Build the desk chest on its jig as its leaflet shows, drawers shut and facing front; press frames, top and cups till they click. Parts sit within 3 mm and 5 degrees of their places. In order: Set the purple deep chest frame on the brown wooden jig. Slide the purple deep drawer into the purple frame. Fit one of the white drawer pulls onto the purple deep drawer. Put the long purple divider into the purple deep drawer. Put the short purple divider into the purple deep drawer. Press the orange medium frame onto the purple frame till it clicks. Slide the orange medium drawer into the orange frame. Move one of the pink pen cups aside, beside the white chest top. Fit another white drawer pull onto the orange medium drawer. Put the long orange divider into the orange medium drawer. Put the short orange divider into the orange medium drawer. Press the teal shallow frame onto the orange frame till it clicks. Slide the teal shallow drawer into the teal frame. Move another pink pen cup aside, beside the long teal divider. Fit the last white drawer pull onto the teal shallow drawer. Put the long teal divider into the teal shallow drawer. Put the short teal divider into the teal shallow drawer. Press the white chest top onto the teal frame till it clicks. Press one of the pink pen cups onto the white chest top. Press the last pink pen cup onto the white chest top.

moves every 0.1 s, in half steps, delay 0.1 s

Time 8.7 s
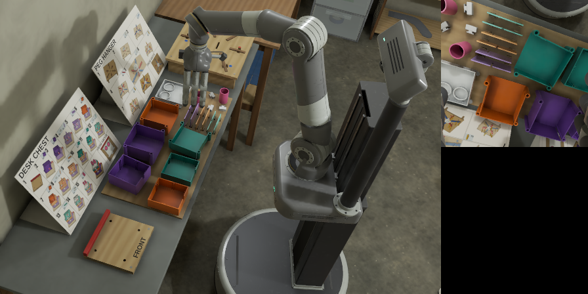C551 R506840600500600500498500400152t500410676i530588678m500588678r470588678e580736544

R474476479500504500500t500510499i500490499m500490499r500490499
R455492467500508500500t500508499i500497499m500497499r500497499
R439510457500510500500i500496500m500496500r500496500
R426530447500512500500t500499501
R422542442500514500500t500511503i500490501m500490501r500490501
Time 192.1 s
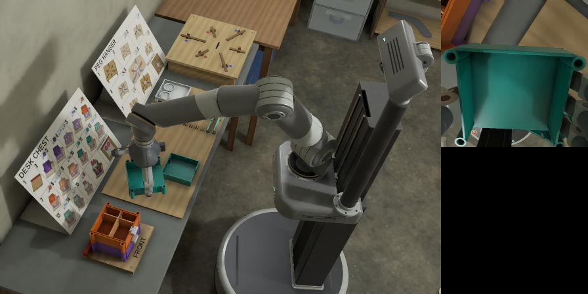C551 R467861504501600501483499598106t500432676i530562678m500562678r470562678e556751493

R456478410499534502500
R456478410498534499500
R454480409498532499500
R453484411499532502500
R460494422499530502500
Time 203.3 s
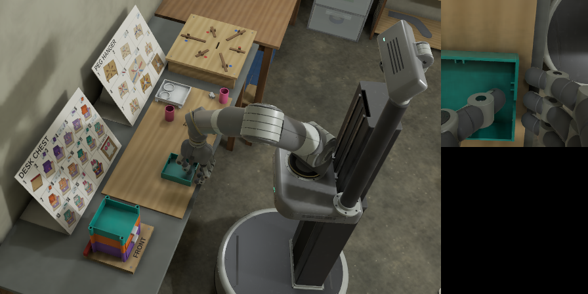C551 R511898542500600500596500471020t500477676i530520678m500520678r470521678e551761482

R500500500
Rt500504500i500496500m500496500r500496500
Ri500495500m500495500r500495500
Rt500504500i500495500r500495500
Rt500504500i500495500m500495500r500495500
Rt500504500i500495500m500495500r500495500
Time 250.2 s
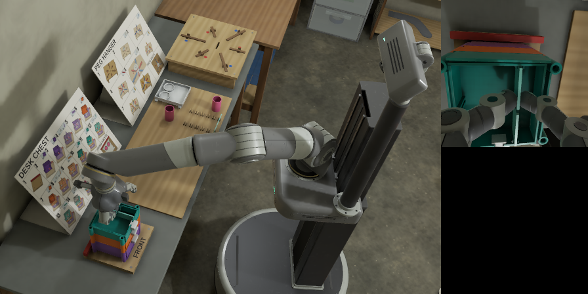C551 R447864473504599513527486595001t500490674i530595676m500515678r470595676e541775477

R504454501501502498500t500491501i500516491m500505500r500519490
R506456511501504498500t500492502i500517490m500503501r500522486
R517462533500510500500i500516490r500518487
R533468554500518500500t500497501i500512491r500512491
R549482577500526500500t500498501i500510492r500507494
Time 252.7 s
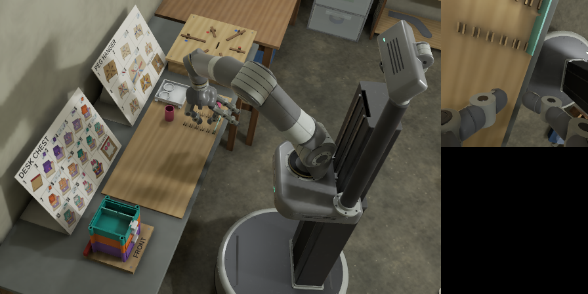C551 R521876592515599497598484489017t500479676i530625657m500519678r470624657e541756519

R546536576503524499500
R529536548503516499500
R515538523502508501500
R506538507
R502532501
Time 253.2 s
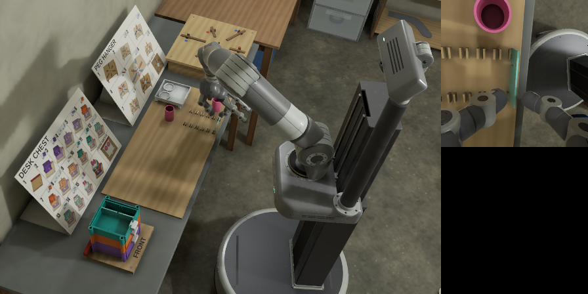C551 R530886607515599495595484473017t500479676i530625657m500519678r470624657e533763530

R500520500
R500506500
hold
hold
R505506498500502500500t500503499m500496498
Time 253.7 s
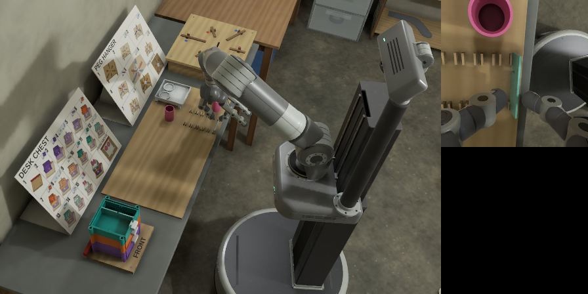C551 R530890607515599496595484473017t500479676i530625657m500519678r470624657e532764530

R511514494t500511496i500495504m500483493r500495504
R508522497t500504499i500499501m500493498r500499501
R503526499t500512495i500495504m500483493r500495504
R496522500t500496502i500503498m500508504r500503498
R493516502
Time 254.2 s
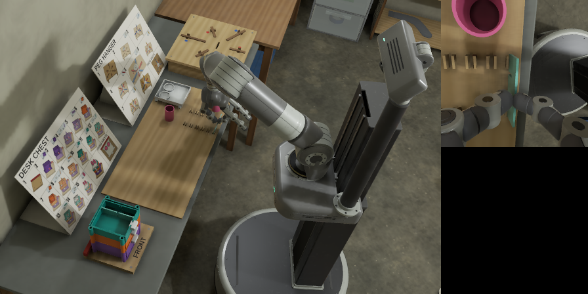C551 R531895606515599495595484472000t500487673i530622659m500506673r470622660e530767532

R495518502t500493503m500513506
R497516503
R498506499t500498501m500502501
Rm500499500
R500500500
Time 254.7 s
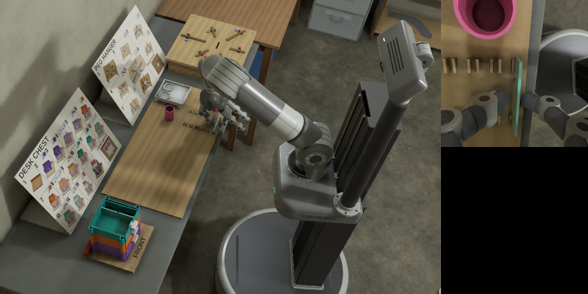C551 R530898606515599495595484472014t500481676i530625657m500517679r470625657e529769532

hold
hold
Rt500505500m500494500
hold
Rt500506500m500494500
Rt500506500m500494500
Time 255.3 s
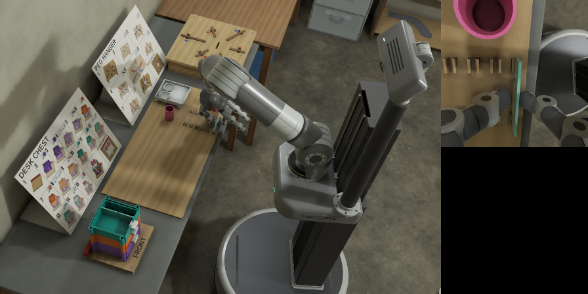C551 R530898607515599495595484472005t500484676i530625657m500512679r470625657e529769533

Rt500506500
Rt500506497i500499501m500490495
Rt500518490i500496503m500470482r500496503
Rt500529482i500493506m500454467r500493506
Rt500532480i500493506m500451463r500490508
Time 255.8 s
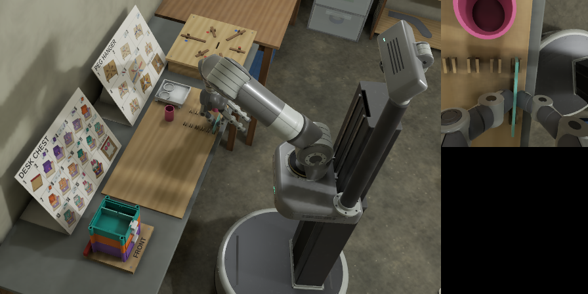C551 R530898607515599495595484472000t500489675i530622659m500509678r470621660e529769533

R498492499i500492506m500451463r500493506
R498480499i500492506r500495504
R496462494i500492506r500497502
R491446486i500492505r500497502
R480440464i500492505
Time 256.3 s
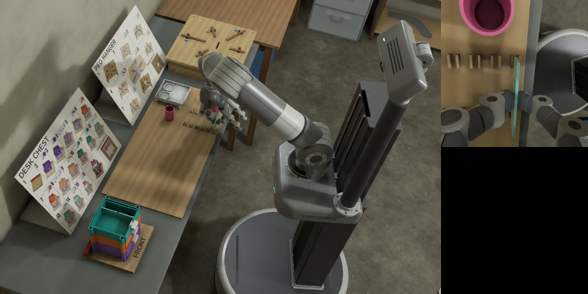C551 R529892606515599496595485472000t500490675i530611668m500509678r470609670e532764529

R467442442
R456448425500500500500i500494503
R451458416
R450466414i500495502
R448472413i500495502
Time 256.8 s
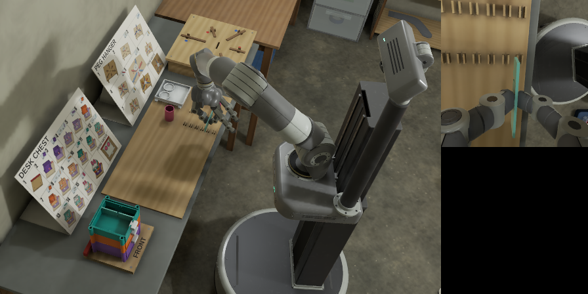C551 R519878587514599496595486472000t500490675i530601674m500509678r470606672e542757510

R449476411
R449476411500500500500i500496502r500502499
R449476411499500502500
R449478411e526494461
R446478412
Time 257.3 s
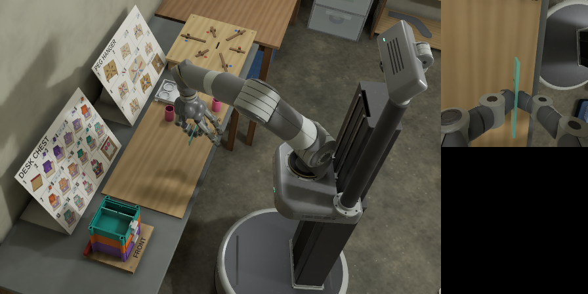C551 R504870562513599497595486472000t500490675i530595676m500509678r470607671e549755495

R448476413
R449476411
R449476411499500502500
R448476413
R448476413
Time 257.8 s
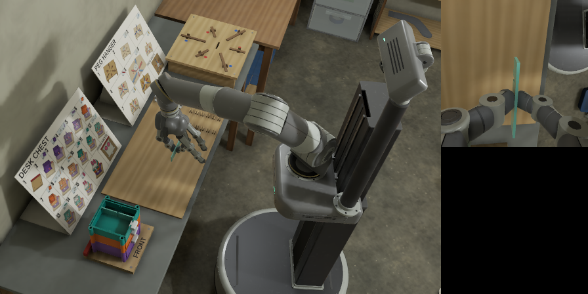C551 R489864538513599497595487472000t500490675i530594677m500509678r470608670e554757484

R448478413
R446478412499498502500
R448476413
R448476413
R448476413
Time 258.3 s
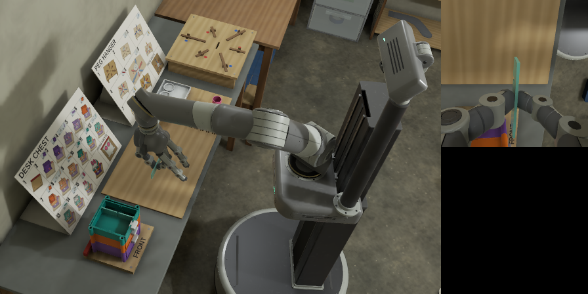C551 R475857513512599497595488472000t500490675i530594677m500509678r470608670e553762477

R448476413
R448476413499500502500
R448476413
R448478413
R446480412499500504500
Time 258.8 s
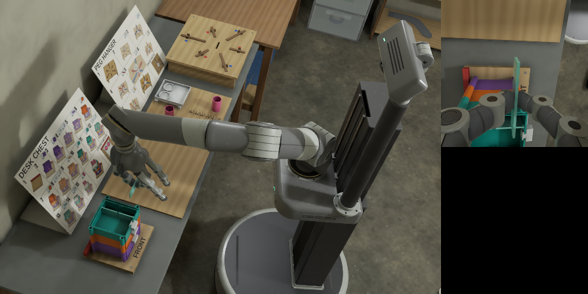C551 R460850488512599498595488472000t500490675i530594677m500509678r470608670e548771473

R450488418
R459496430
R470510452
R482524476
R493532491
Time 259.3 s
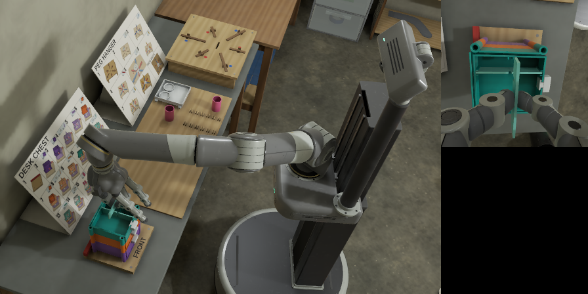C551 R449850469511599498595489472000t500490675i530594677m500509678r470608670e540781472

R498536499
R500528500
hold
hold
R501500503
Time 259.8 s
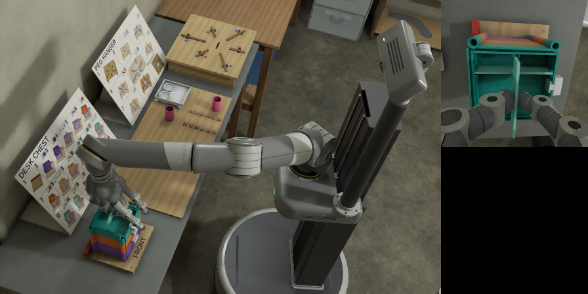C551 R448856469511599497595489472000t500490675i530594677m500509678r470608670e540782471

hold
hold
R500500500
R503506499
R503510499
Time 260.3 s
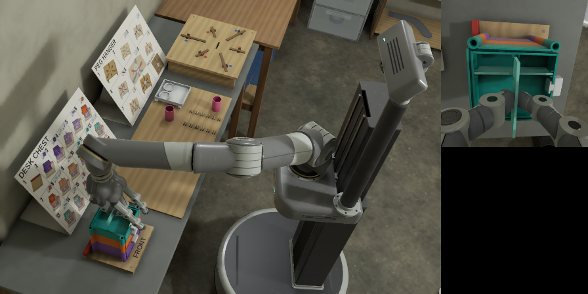C551 R449857469510599497596489472000t500490675i530594677m500509678r470608670e540782470

R503510499
R503510499
R503512499
R500512500t500530482m500450462
R500510500
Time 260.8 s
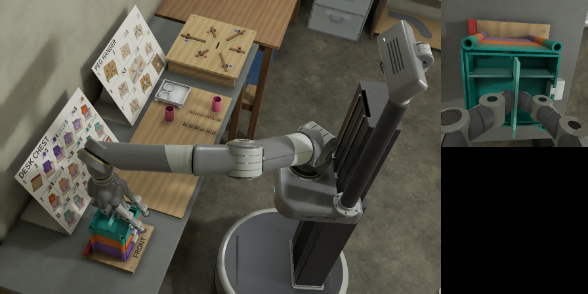C551 R449860468510599497596489473000t500490675i530594677m500509678r470608670e540783469

R499510502
R500510500
R500510500
R500510500
R500510500
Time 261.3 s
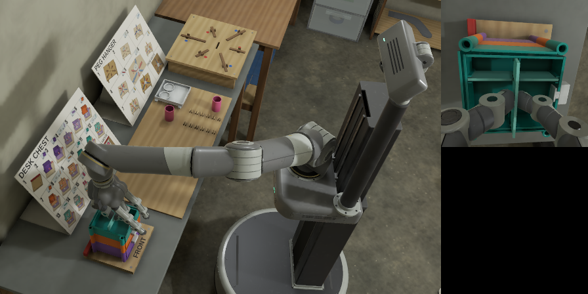C551 R449863468510599497596489472000t500490675i530594677m500509678r470608670e540784469

R499512502
R499512502
R499510502
R499510502
R499510504
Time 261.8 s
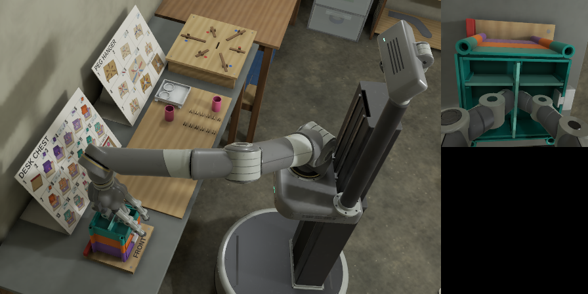C551 R449866469510599497596489472000t500490675i530594677m500509678r470608670e540786468

R499508504
R499504502
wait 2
Rt500516492m500471484
R500498500t500499500m500499500
R500496500t500498500m500501500
R499492502t500498500m500502500
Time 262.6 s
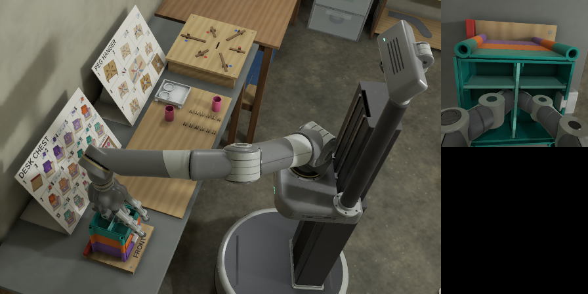C551 R449867469510599497596489472000t500488675i530594677m500510678r470608670e540786468

R499478502t500497499m500503499
R499462502t500492500i500509496m500508499r500505497
R501450503498498499500t500483500i500517491m500518499r500509494
R503446510498496499500t500476501i500522486m500523500r500507495
R507450531500492500500t500472501i500519487m500525501r500506495
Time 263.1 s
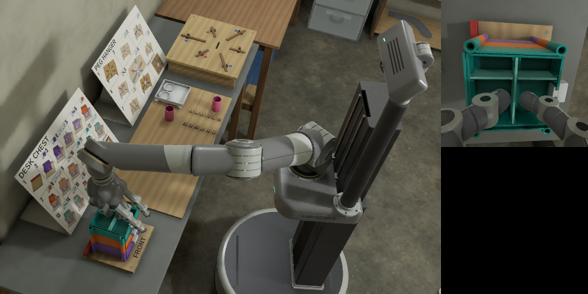C551 R449858470510599497596489474023t500477675i530606671m500523677r470613667e540781471

R512458552502488501500t500471501i500513490m500526501r500508494
R516472579502480501500t500471500i500507494m500526500r500508493
R520486602500472500500t500471500i500503497m500527500r500509492
R523498616500470500500t500473499i500505496m500527499r500505496
R524508619501472503500t500470499i500505496m500527499r500505496
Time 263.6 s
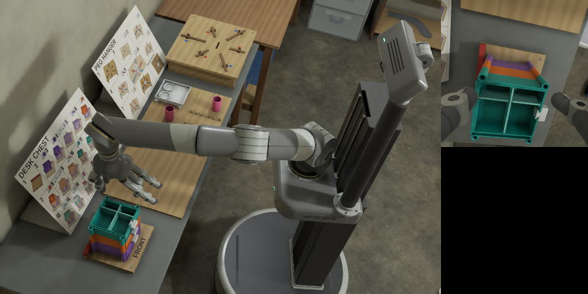C551 R453850490510600499599490492105t500435677i530620661m500564679r470621660e544770479

R524514619501472503500t500475499m500523499
R524514619502470501500t500485499
R523514618502470501500t500493499i500501499m500505500
R523516616501470503500t500498500
R524516619501472503500
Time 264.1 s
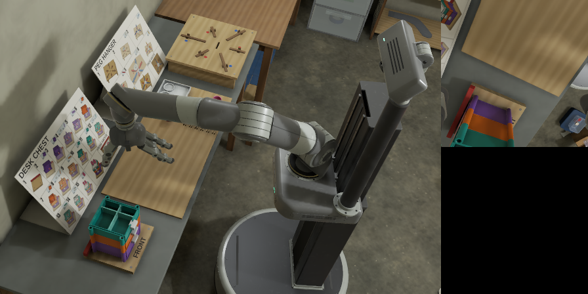C551 R459854524508600501597492521152t500408676i530623658m500591678r470623658e544761491

R524514619499472502500
R524514619499470502500
R525514617501470503500
R523516616501472503500
R523516618499472502500
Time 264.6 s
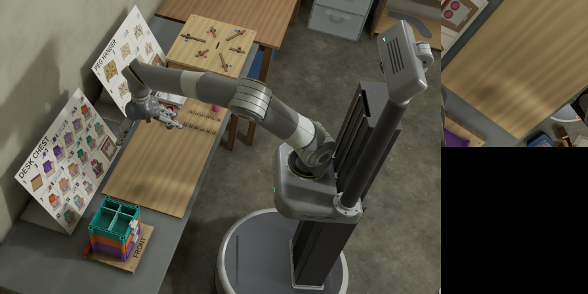C551 R466858557505600502587494549152t500407676i530623658m500590678r470623658e541758507

R523514618499472502500
R524514619501472503500
R525514617501470503500
R525514617499470504500
R523516618499472504500
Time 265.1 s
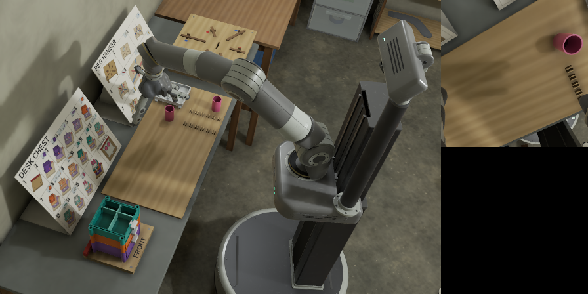C551 R473862590503600502569496572152t500407676i530623658m500590678r470623658e537759527

R524516619499472502500
R525516617499470502500
R523514618499470502500
R523516618499472502500
R522520614499472502500
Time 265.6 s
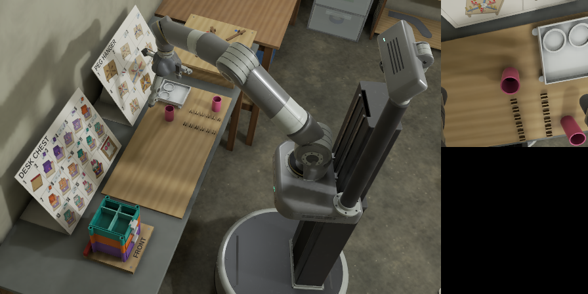C551 R479867623501600501546499589152t500407676i530623658m500590678r470623658e534767551

R521526600499476502500
R517530582499480502500
R510532551501488503500
R504534523501494503500
R500536504
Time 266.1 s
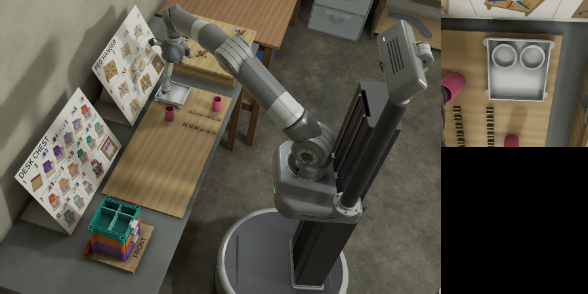C551 R484875645500600499528500596152t500407676i530623658m500590678r470623658e534776567

R499534502
R498520499
R499506497
hold
hold
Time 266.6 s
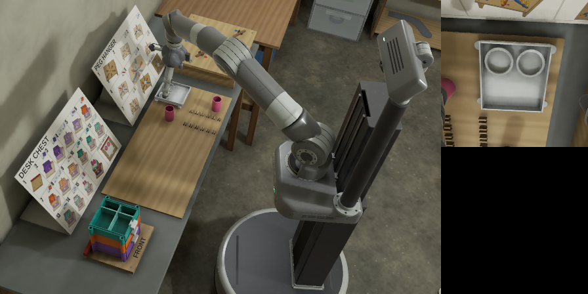C551 R484881646500600500528500596152t500407676i530623658m500590678r470623658e533778567

hold
Ri500497502r500497502
R500498500i500488509r500488509
Ri500476515r500477515
Ri500480512r500481512
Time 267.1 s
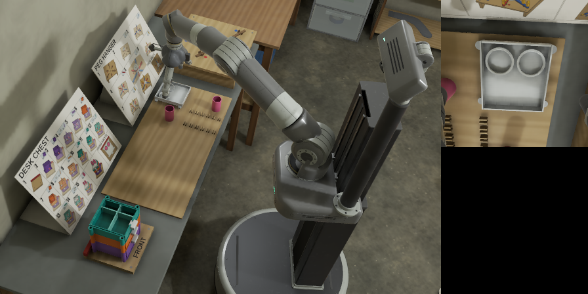C551 R484881646500600500528500596152t500407676i530609670m500590678r470609670e533778567

Ri500486507r500487507
Ri500490504r500489504
hold
hold
R500506500t500504500i500495500m500496500r500495500
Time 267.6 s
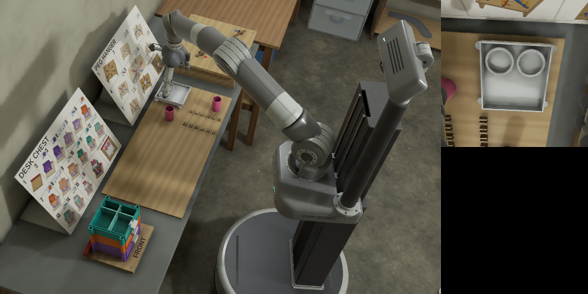C551 R484881646500600500528500596152t500407676i530591678m500590678r470590678e533778567

R500512500t500512500i500488500m500488500r500488500
R502516501i500489500m500488500r500488500
R502514501t500509499i500489499m500489499r500489499
R501514498t500508499i500496499m500496499r500496499
R501516498i500496500m500496500r500496500
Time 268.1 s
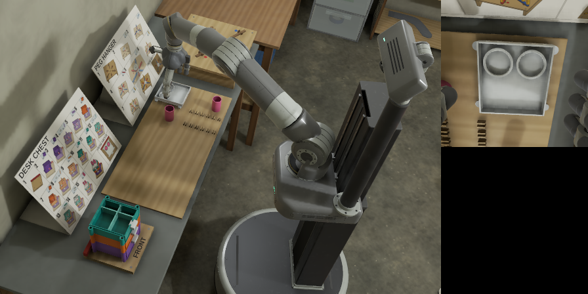C551 R484884646500600500528500596130t500421676i530575678m500575678r470574678e533779568

R501516498t500500501i500498501m500497501r500497501
R500514500t500512503i500489501m500489501r500489501
R500514500t500502500i500499500m500499500r500499500
R500514500t500514501i500493501m500494501r500494501
R501514498t500497498i500504499m500505499r500505499
